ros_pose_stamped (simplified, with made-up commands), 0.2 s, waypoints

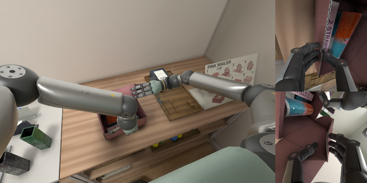R 558 -172 1053, 12 98 -18, -61 22 76, 27, tips 0 -17 141, 23 29 145, 0 28 146, -23 28 146. L 445 -95 941, 37 -10 -92, 92 12 36, 0, tips 0 5 143, 23 -12 145, 0 -12 146, -23 -12 146. Base. Head -20 48. Camera 127 -30 1573, 63 -23 -75, -34 -94 0
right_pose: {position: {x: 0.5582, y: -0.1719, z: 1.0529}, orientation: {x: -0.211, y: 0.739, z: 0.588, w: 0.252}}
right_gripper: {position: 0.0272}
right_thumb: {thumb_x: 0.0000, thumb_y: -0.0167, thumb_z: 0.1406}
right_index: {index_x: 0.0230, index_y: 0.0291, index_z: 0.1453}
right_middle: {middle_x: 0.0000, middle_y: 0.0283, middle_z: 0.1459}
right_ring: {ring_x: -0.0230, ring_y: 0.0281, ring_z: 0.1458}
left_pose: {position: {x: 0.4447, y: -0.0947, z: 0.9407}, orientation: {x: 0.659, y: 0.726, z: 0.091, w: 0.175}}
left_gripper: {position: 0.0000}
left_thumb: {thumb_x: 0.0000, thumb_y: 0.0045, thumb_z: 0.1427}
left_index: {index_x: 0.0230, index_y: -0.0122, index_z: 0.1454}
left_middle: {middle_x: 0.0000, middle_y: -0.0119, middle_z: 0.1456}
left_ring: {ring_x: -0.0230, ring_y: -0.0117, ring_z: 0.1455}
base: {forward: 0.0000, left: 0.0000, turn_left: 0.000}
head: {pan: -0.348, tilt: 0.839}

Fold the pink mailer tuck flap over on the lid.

right_pose: {position: {x: 0.5584, y: -0.1719, z: 1.0400}, orientation: {x: -0.199, y: 0.749, z: 0.585, w: 0.241}}
right_gripper: {position: 0.0079}
right_thumb: {thumb_x: 0.0000, thumb_y: -0.0152, thumb_z: 0.1394}
right_index: {index_x: 0.0230, index_y: 0.0221, index_z: 0.1447}
right_middle: {middle_x: 0.0000, middle_y: 0.0204, middle_z: 0.1442}
right_ring: {ring_x: -0.0230, ring_y: 0.0207, ring_z: 0.1442}
left_pose: {position: {x: 0.4454, y: -0.0945, z: 0.9405}, orientation: {x: 0.659, y: 0.726, z: 0.092, w: 0.176}}
left_thumb: {thumb_x: 0.0000, thumb_y: -0.0191, thumb_z: 0.1262}
left_index: {index_x: 0.0230, index_y: 0.0004, index_z: 0.1400}
left_middle: {middle_x: 0.0000, middle_y: 0.0024, middle_z: 0.1392}
left_ring: {ring_x: -0.0230, ring_y: 0.0024, ring_z: 0.1392}
base: {forward: -0.0001, left: 0.0001, turn_left: 0.000}
